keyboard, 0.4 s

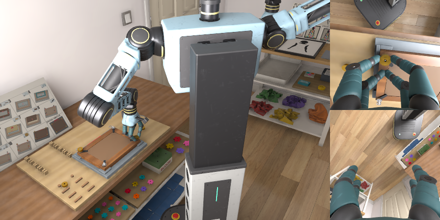R 463 479 1300, 0 100 0, -99 0 -14, 112, tips 19 -66 131, 19 66 131, -19 66 131, -19 -66 131. L -182 829 1049, 0 100 0, -51 0 -86, 18, tips 19 17 130, 19 -16 131, -19 -6 130, -19 5 130. Base. Camera 904, -2 55 83, 100 4 0

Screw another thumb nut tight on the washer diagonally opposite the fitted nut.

L> d13 f1 w6 e48 x15
